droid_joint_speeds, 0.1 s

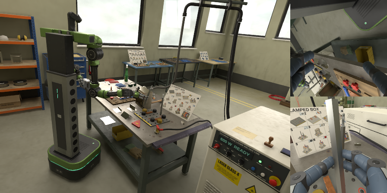R joints 85 -6 112 69 -74 28, 284 -702 956, 51 -82 -27, -83 -55 9, 10, tips 0 -15 144, 12 12 146, -12 12 147. L joints 0 -26 142 17 -103 -130, 251 96 903, -31 -66 -69, 68 35 -64, 89, tips 0 54 145, 12 -53 147, -12 -53 147. Torso joints 598. Base. Camera -1273 -1316 1617, 86 35 -36, 41 -91 10

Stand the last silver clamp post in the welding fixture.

[0.18, 0.13, -0.81, 0.90, 0.56, -1.14, 1.00, 0.000, 0.000, 0.000, 0.000, 0.000, 0.000, 0.000, 0.000, 0.000, 0.01, 0.00, 0.00, 0.00, 0.00, 0.00, 0.29, 0.000, 0.000, 0.000, 0.000, 0.000, 0.000, 0.000, 0.000, 0.000, 0.000, 0.000, 0.000, 0.00]
